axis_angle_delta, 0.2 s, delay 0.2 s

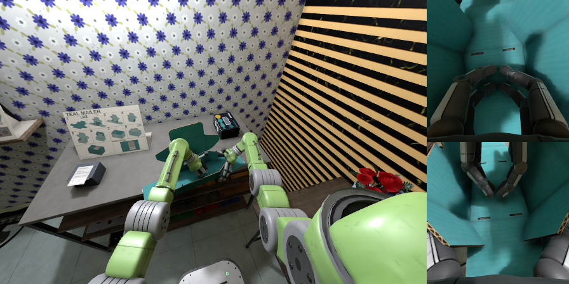R 588 -175 820, -4 77 -64, 100 5 1, 126, tips 18 -91 135, 18 92 135, -18 86 140, -18 -86 138. L 580 -99 826, 1 -41 -91, -100 0 -1, 6, tips 18 11 146, 18 -11 147, -18 -12 147, -18 11 147. Base. Camera 111 -23 1524, 69 -20 -70, -28 -96 0

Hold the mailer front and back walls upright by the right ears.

right position: -1.1 -0.2 -0.2; rotation: -0.08 0.15 -0.99 1.8; thumb: 0.0 0.8 0.6; index: 0.0 -1.1 0.6; middle: 0.0 -1.6 0.7; ring: 0.0 0.8 0.5
left position: -0.3 0.0 -0.9; rotation: -0.40 0.89 -0.19 0.8; gripper: 0.7; thumb: 0.0 0.0 0.1; index: 0.0 0.0 0.0; middle: 0.0 -0.8 0.3; ring: 0.0 1.3 0.4
base: 0.0 0.0 0.0
